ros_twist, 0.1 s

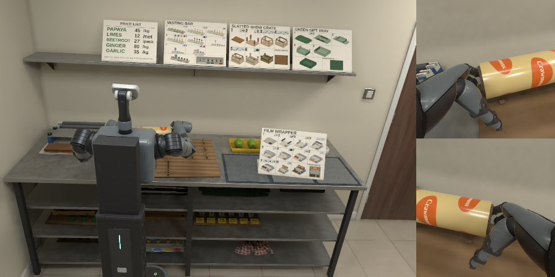R 802 -142 68, 10 52 -85, 99 0 12, 70, tips 17 -13 122, 29 104 124, 6 44 75, -13 40 67. L 770 142 68, 19 -49 -85, -97 -21 -9, 73, tips 17 13 122, 29 -108 123, 6 -44 75, -13 -40 67. Base. Camera -1396 -371 1131, 90 -2 -43, 1 -100 6

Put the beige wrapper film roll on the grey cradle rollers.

right_twist: {linear: {x: 0.001, y: 0.001, z: 0.125}, angular: {x: 0.00, y: 0.00, z: 0.00}}
right_gripper: {position: 0.069}
right_thumb: {thumb_x: 0.000, thumb_y: 0.000, thumb_z: 0.000}
right_index: {index_x: -0.001, index_y: -0.015, index_z: 0.005}
right_middle: {middle_x: 0.000, middle_y: 0.000, middle_z: 0.000}
right_ring: {ring_x: 0.000, ring_y: 0.000, ring_z: 0.000}
left_twist: {linear: {x: 0.002, y: 0.000, z: 0.119}, angular: {x: 0.00, y: 0.00, z: 0.00}}
left_gripper: {position: 0.074}
left_thumb: {thumb_x: 0.000, thumb_y: 0.000, thumb_z: 0.000}
left_index: {index_x: 0.000, index_y: 0.000, index_z: 0.000}
left_middle: {middle_x: 0.000, middle_y: 0.000, middle_z: 0.000}
left_ring: {ring_x: 0.000, ring_y: 0.000, ring_z: 0.000}
cmd_vel: {linear: {x: 0.000, y: 0.000}, angular: {z: 0.00}}
